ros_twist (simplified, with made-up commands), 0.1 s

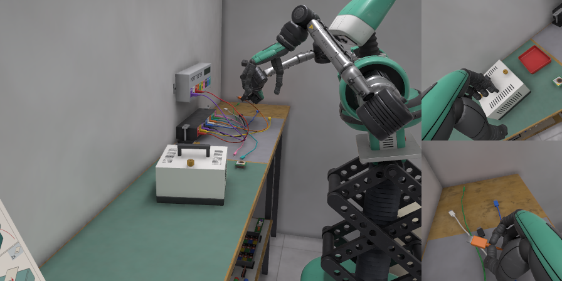R 566 -434 98, 63 -22 -75, -42 -90 -9, 0, tips 18 39 106, 19 55 108, 7 45 63, -10 43 56, -22 42 51. L 373 331 307, 0 0 -100, -100 0 0, 61, tips 15 -9 125, 21 -85 126, 4 -85 125, -12 -86 122, -27 -87 110. Base. Camera 210 1541 538, 24 -92 -30, -97 -26 1

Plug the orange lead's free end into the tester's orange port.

right_twist: {linear: {x: 0.050, y: 0.171, z: 0.086}, angular: {x: 0.02, y: -0.14, z: 0.64}}
right_gripper: {position: 0.000}
right_thumb: {thumb_x: 0.000, thumb_y: 0.000, thumb_z: 0.000}
right_index: {index_x: 0.000, index_y: 0.000, index_z: 0.000}
right_middle: {middle_x: 0.000, middle_y: 0.000, middle_z: 0.000}
right_ring: {ring_x: 0.000, ring_y: 0.000, ring_z: 0.000}
right_little: {little_x: 0.000, little_y: 0.000, little_z: 0.000}
left_twist: {linear: {x: 0.000, y: 0.000, z: 0.000}, angular: {x: 0.00, y: 0.00, z: 0.00}}
left_gripper: {position: 0.061}
left_thumb: {thumb_x: 0.000, thumb_y: 0.000, thumb_z: 0.000}
left_index: {index_x: 0.000, index_y: 0.000, index_z: 0.000}
left_middle: {middle_x: 0.000, middle_y: 0.000, middle_z: 0.000}
left_ring: {ring_x: 0.000, ring_y: 0.000, ring_z: 0.000}
left_little: {little_x: 0.000, little_y: 0.000, little_z: 0.000}
cmd_vel: {linear: {x: 0.000, y: 0.000}, angular: {z: 0.00}}
